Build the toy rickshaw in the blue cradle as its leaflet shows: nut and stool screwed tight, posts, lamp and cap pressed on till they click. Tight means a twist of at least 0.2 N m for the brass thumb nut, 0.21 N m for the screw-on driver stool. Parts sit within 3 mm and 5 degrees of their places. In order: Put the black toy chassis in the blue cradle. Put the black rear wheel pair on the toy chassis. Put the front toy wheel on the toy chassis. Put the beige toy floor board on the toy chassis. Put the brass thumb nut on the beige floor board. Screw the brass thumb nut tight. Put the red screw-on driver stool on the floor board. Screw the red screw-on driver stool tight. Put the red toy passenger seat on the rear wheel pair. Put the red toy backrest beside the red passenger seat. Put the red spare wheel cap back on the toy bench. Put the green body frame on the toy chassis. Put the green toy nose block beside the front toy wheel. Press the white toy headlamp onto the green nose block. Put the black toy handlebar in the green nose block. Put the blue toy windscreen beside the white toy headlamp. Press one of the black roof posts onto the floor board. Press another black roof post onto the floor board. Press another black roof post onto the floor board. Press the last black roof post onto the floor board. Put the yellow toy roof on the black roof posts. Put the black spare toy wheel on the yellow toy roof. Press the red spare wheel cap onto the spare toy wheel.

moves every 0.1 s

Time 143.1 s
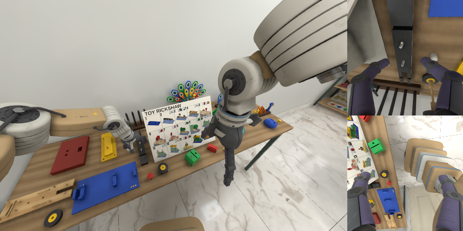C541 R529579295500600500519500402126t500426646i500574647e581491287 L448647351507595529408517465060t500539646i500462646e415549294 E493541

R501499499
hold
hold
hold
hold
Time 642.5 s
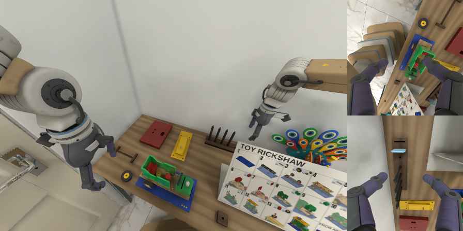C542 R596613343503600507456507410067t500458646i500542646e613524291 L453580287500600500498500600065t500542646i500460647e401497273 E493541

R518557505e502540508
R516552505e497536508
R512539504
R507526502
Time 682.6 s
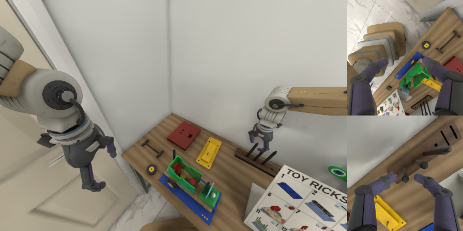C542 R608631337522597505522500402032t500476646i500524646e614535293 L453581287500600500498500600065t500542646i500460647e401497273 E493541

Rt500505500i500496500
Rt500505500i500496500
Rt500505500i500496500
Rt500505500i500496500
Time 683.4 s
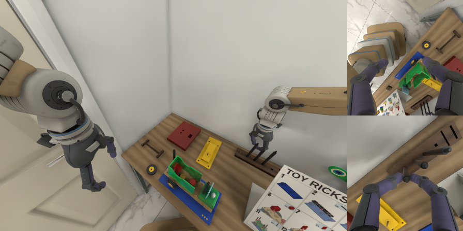C542 R608631337522597505522500402011t500488646i500516647e614535293 L453581287500600500498500600065t500542646i500460647e401497273 E493541

Rt500511495i500483493
Rt500522487i500466480
Rt500531478i500455466
Rt500529480i500456468
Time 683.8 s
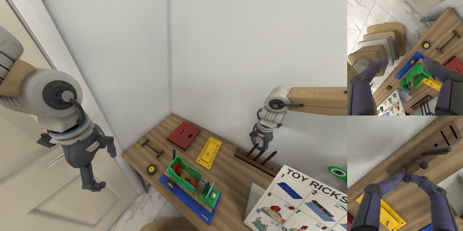C542 R608631337522597505522500402006t500492645i500514646e614535293 L453581287500600500498500600065t500542646i500460647e401497273 E493541

Rt500530480i500455468
Rt500529481
hold
R499496499
R499492499
R497485497
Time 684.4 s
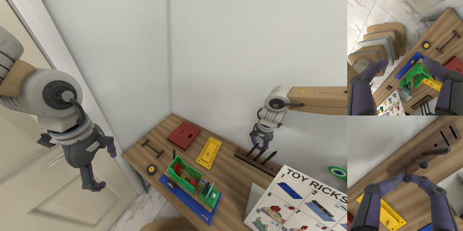C542 R608630337522597505522500402006t500492645i500514646e614534293 L453581287500600500498500600065t500542646i500460647e401497273 E493541

R492479495
R481476492500501499500
R468477487500502499500
R458479483500503500500e483484509
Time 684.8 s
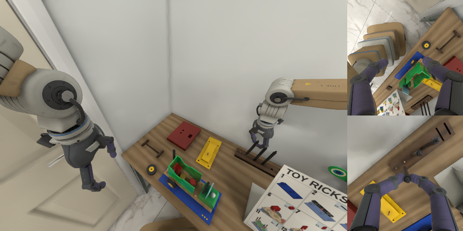C542 R601622335523597505520501402006t500492645i500514646e613530293 L453581287500600500498500600065t500542646i500460647e401497273 E493541

R451480480500504500500e476480512
R448481478499504500500e468475514
R447482478499504500500e464476514
R448482478499504500500e462475512
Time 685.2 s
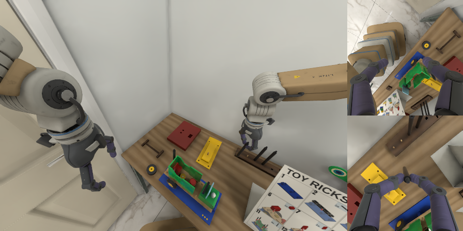C542 R581614327523597505515501401006t500492645i500514646e603520297 L453581287500600500498500600065t500542646i500460647e401497273 E493541

R450483479499504500500e463480510
R458485482499503501500e468485507
R470489487499502501500e477490504
R482493492e484493502
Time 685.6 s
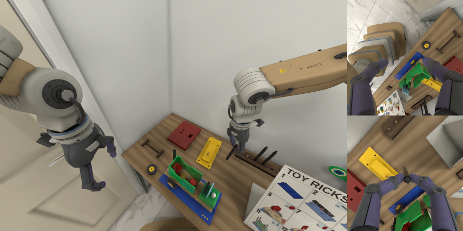C542 R565609321523597504511501401006t500492645i500514646e591513300 L453580287500600500498500600065t500542646i500460647e402497273 E493541

hold
hold
hold
hold
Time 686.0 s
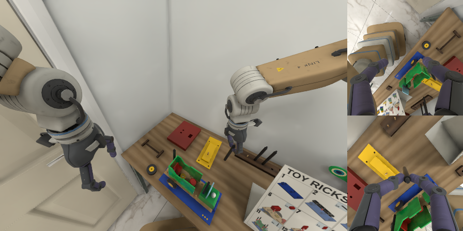C542 R563608320523597503511501401006t500492645i500514646e589512300 L453580287500600500498500600065t500542646i500460647e401497273 E493541

hold
hold
R500499498
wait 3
B501500505
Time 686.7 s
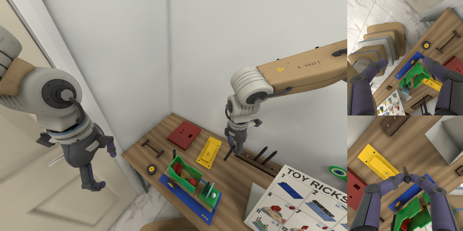C542 R563608320523597503511500401006t500492645i500514646e589512300 L453580287500600500498500600065t500542646i500460647e401497273 E493541

B504502518
B508504536
B510506552
B512507562
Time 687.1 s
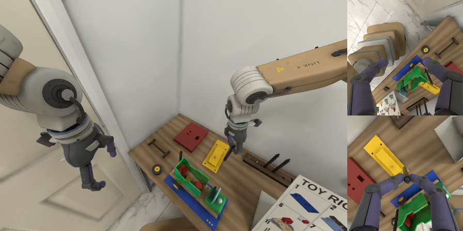C542 R562608320523597503511500401006t500492645i500514646e588512301 L453580287500600500498500600065t500542646i500460647e401497273 E493541

B513507563
R500498498 B512506558
B509505545
B505503526
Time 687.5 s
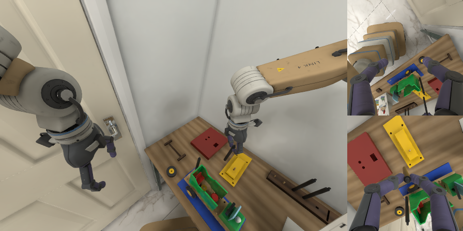C542 R563608320523597503511500401006t500492645i500514646e589512300 L454580287501600500498500600065t500542646i500460647e402497273 E493541

Rt500528482i500455467
hold
hold
hold
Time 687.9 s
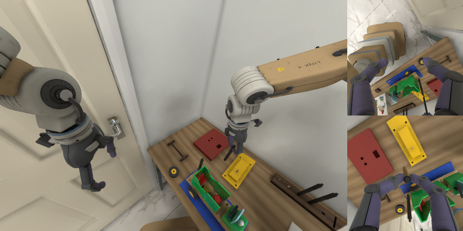C542 R563608320523597503511501401006t500492645i500514646e589512300 L453580287500600500498500600065t500542646i500460647e401497273 E493541

hold
hold
hold
R499497498
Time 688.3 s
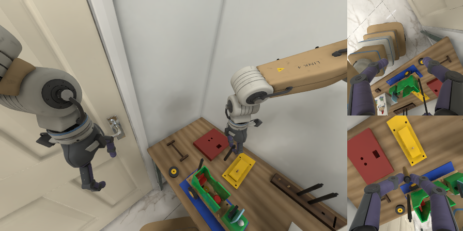C542 R563608320523597503511500401006t500492645i500514646e589512300 L453580287500600500498500600065t500542646i500460647e401497273 E493541

R496491497
R490482495e490485495
R482468492e483473490
R474457488e479467486
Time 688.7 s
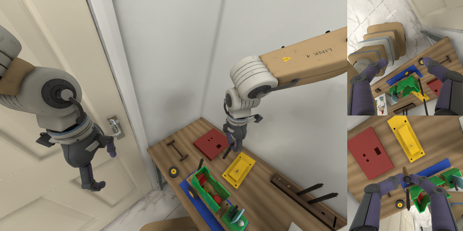C542 R558599318523597503511501401006t500492645i500514646e586506298 L453580287500600500498500600065t500542646i500460647e401497273 E493541

R468452485e474463481
R465456484e471468481
R458466482e466478486
R451478479e461488493
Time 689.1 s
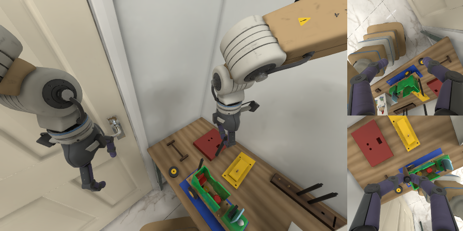C541 R542584312523597504511501401006t500492645i500514646e574493291 L453580287500600500498500600065t500542646i500460647e402497274 E493541

R446490477e455496497
R444498477e453502498
R451511479e457510502
R463523483499500501500e465517507
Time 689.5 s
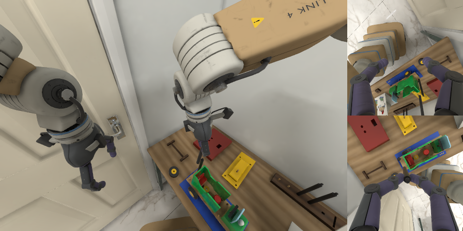C542 R521585304524597503511501401006t500492645i500514646e556493290 L454580287500600500498500600065t500542646i500460647e402497273 E493541

R479539490e475525515
R491551495e482532519
R499556498e487537521
R502552498e491539520
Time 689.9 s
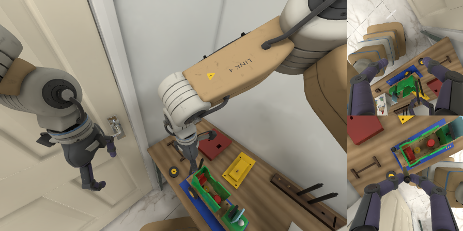C542 R517606302523597502511500401006t500492645i500514646e547505297 L453580287501600500498500600065t500542646i500460647e402497273 E493541

R502538499
R502524499
R501509499
hold
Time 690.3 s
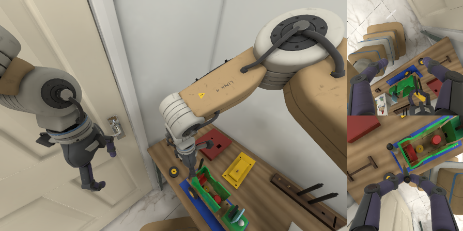C542 R517615302523597502511500401006t500492645i500514646e545514301 L453580287501600500498500600065t500542646i500460647e402497273 E493541

R501499499
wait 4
R502499499
hold
hold
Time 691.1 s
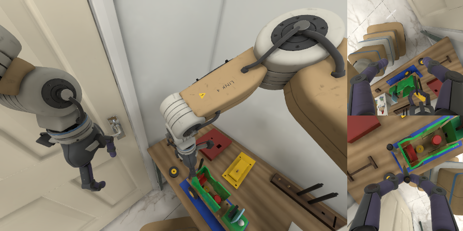C542 R517615302522597503511500401006t500492645i500514646e545514301 L453580287501600500498500600065t500542646i500460647e402497273 E493541

hold
R501500500499501500500i500455466
R502501501
R502503502498500500500
R502504503497500500500
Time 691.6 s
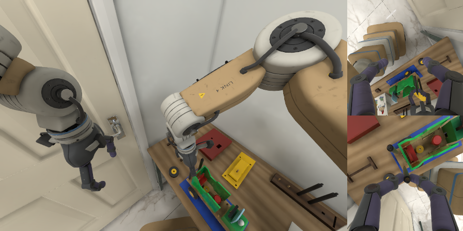C542 R518616303523597501510498401006t500492645i500514646e546515301 L453580287501600500498500600065t500542646i500460647e402497273 E493541

R502504502
R502502501498500499500
R502501500
hold
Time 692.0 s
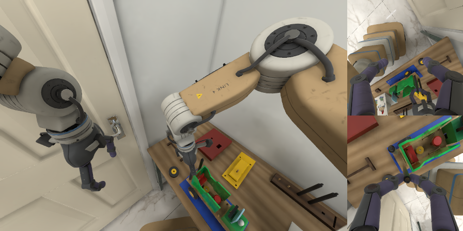C542 R518617304524597498510495401006t500492645i500514646e546516302 L453580287501600500498500600065t500542646i500460647e402497273 E493541

hold
hold
R500498499501500501500
R500498498
hold
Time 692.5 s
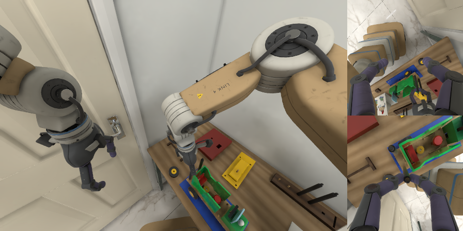C542 R518617304523597498510496401006t500492645i500514646e546516302 L453580287501600500498500600065t500542646i500460647e402497273 E493541

hold
hold
R501499499499500500500
hold
R501499500
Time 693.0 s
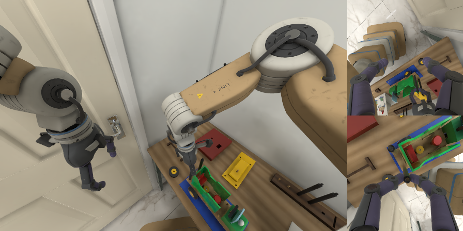C542 R518617304523597497510495401006t500492645i500514646e546516302 L453580287501600500498500600065t500542646i500460647e402497273 E493541

hold
hold
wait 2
R501500499
hold
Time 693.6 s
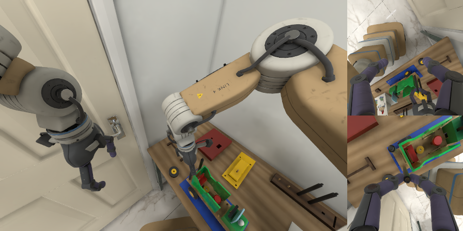C542 R518617304523597497510495401006t500492645i500514646e546516302 L453580287501600500498500600065t500542646i500460647e402497273 E493541

R501500499
R501500499
R501501499
R501501499
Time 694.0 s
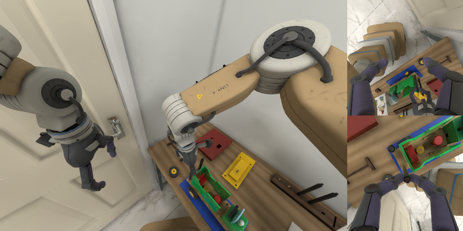C542 R518618304523597497510495401006t500492645i500514646e546517302 L453580287501600500498500600065t500542646i500460647e402497273 E493541

R501501499
R501501498
R501501498
R501501499
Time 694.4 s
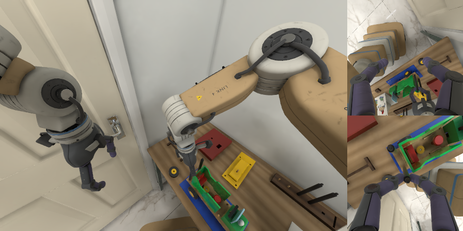C542 R518619304523597498510495401006t500492645i500514646e546517302 L453580287501600500498500600065t500542646i500460647e402497273 E493541

R501502499
R501504499
R501504499
R501504499
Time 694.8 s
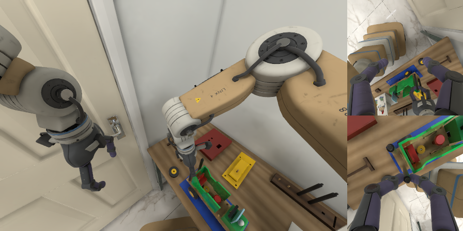C542 R518621304523597497510495401006t500492645i500514646e545519303 L453580287501600500498500600065t500542646i500460647e402497273 E493541

R501503499t500527483i500454465
R501503499
R501502499
R501503499
R501499499
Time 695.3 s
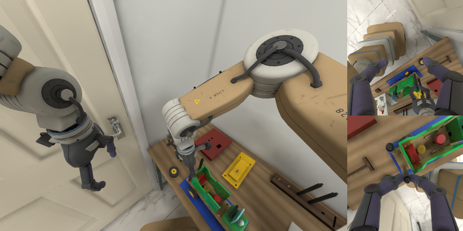C541 R518622304523597498510495401006t500492645i500514645e545520303 L453580287501600500498500600065t500542646i500460647e402497273 E493541

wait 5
Rt500518491i500469482
Rt500503499i500494498
Rt500498500i500501500
Rt500496500i500503500
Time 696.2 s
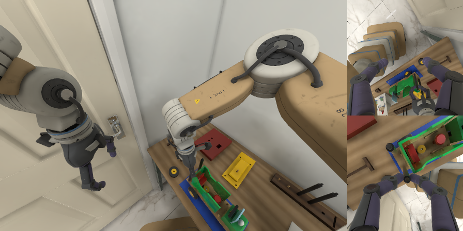C542 R518622304523597498510495401010t500489645i500516646e545519303 L453580287501600500498500600065t500542646i500460647e402497273 E493541

Rt500490500i500507500
Rt500485500i500512500
Rt500489500
Rt500494501i500504501
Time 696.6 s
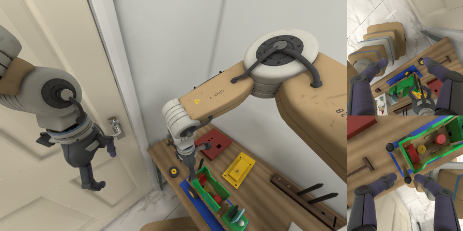C542 R518622304523597497510495401034t500476645i500526646e545520303 L453580287501600500498500600065t500542646i500460647e402497273 E493541

hold
Ri500498500
R501497499
R501492499i500499500
R501486499
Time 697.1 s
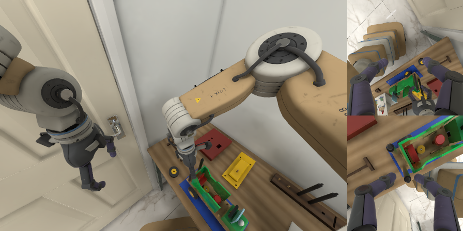C542 R518620304523597498510495401034t500475646i500525647e545519303 L453580287501600500498500600065t500542646i500460647e402497273 E493541

R503478500
R509473503
R520471508
R532474513500499500500
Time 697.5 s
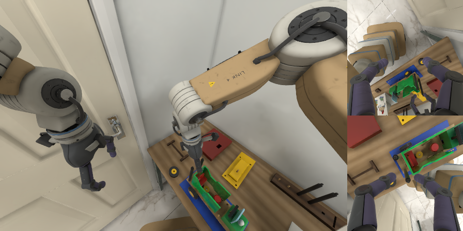C542 R523609306523597498511495401033t500475646i500525647e551512302 L454580287501600500498500600065t500542646i500460647e402497273 E493541

R544480519501497500500
R552487522502495500500
R555497523503493500500e545493499
R552507522503493500500e539500500
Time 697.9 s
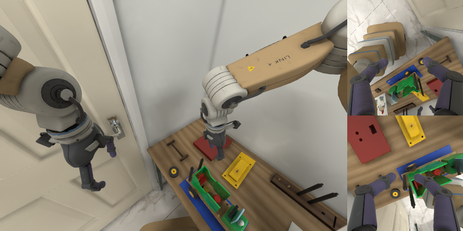C542 R544606315522598502518498402033t500475646i500525647e569506301 L453580287501600500498500600065t500542646i500460647e401497273 E493541

R547516521502495500500e535513504
R541520518e533521506
R531518513501499499500e524521506
R518511507
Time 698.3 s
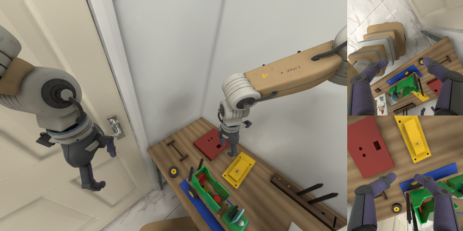C542 R559614322522598504522499402033t500475646i500525647e583513302 L453580287500600500498500600065t500542646i500460647e401497273 E493541

hold
R501500499
hold
hold
